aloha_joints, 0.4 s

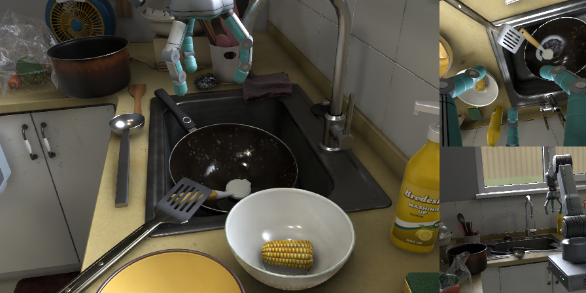R joints 97 29 81 -24 83 -77, -4 -525 398, 0 0 -100, 73 -69 0, 90, tips 0 -53 147, 46 26 146, -46 26 146. Torso joints 480. Camera -571 -484 612, 85 -9 -52, -13 -99 -5
[1.691, 0.504, 1.416, -0.420, 1.450, -1.351, 0.63, 0.000, -0.053, 0.147, 0.046, 0.026, 0.146, -0.046, 0.026, 0.146, 0.480]

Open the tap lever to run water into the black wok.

[1.686, 0.508, 1.435, -0.409, 1.419, -2.017, 0.63, 0.000, -0.053, 0.147, 0.045, 0.027, 0.147, -0.045, 0.027, 0.147, 0.480]
